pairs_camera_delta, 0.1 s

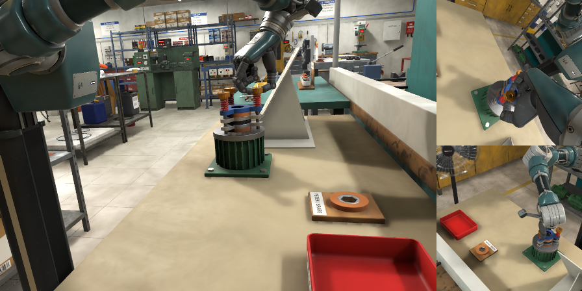R 85 -112 706, 7 96 27, -89 18 -42, 13, tips 17 27 107, 17 66 107, 6 45 63, -10 43 56, -22 42 51. Base. Camera 264, -7 -96 -28

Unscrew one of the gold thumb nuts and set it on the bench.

position x=+1 y=+1 z=+0 rotation rx=+1.9 ry=+27.8 rz=+8.2 grip=+3 thumb thumb_x=+0 thumb_y=-3 thumb_z=+0 index index_x=+0 index_y=+1 index_z=+0 middle middle_x=+0 middle_y=+0 middle_z=+0 ring ring_x=+0 ring_y=+0 ring_z=+1 little little_x=+0 little_y=+0 little_z=+0 | base forward=+0 left=+0 turn_left=+0.0
